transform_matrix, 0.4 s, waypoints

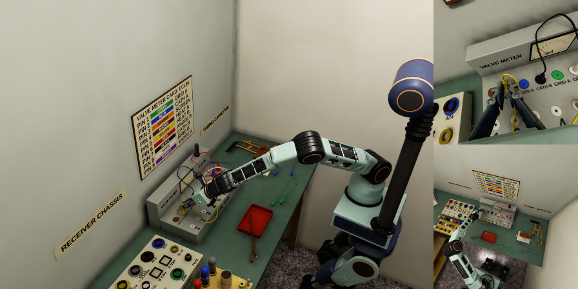R 666 391 120, 70 9 -71, 10 -99 -2, 11. Base. Camera -104 1265 1226, 47 -68 -56, -83 -56 0
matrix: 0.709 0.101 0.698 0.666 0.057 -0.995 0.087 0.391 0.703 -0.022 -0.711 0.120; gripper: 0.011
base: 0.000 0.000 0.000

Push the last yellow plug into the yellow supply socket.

matrix: 0.709 0.101 0.698 0.664 0.056 -0.995 0.086 0.390 0.703 -0.022 -0.711 0.114; gripper: 0.000
